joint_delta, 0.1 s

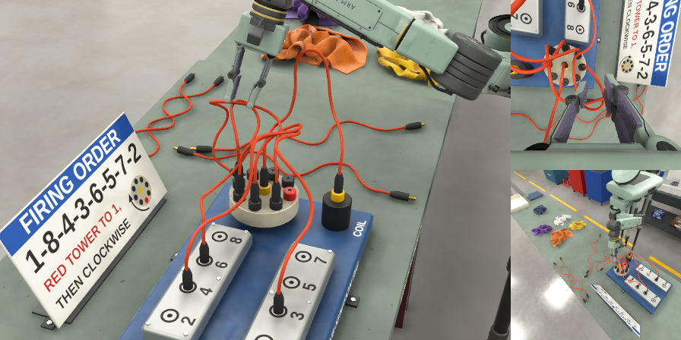R joints -86 112 72 79 89 99 -96, 658 439 277, 18 32 -93, 96 16 24, 28. Torso joints 621. Base. Camera 137 1489 911, 35 -75 -57, -90 -43 0

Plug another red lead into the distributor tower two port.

R551482544495464548318500 B500500500
